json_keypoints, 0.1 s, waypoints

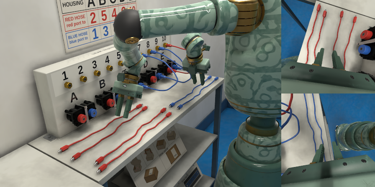R 292 -12 101, 1 -35 -94, -100 -3 0, 27. L 419 384 82, -2 49 -87, 100 3 0, 27. Base. Camera -207 1048 554, 57 -72 -40, -80 -60 -6
{"right": {"points": [291.3, 29.4, 214.0, 316.0, -11.6, 101.4, 268.6, -13.1, 101.5]}, "left": {"points": [420.9, 325.3, 186.3, 442.3, 385.2, 81.8, 394.9, 383.8, 82.0]}, "base": [0.0, 0.0, 0.000]}

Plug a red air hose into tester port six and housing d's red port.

{"right": {"points": [318.1, 29.4, 214.1, 343.1, -11.1, 101.5, 295.8, -12.7, 101.5]}, "left": {"points": [445.6, 324.6, 186.4, 467.9, 384.3, 81.9, 420.5, 383.1, 81.9]}, "base": [0.0, -0.2, 0.000]}
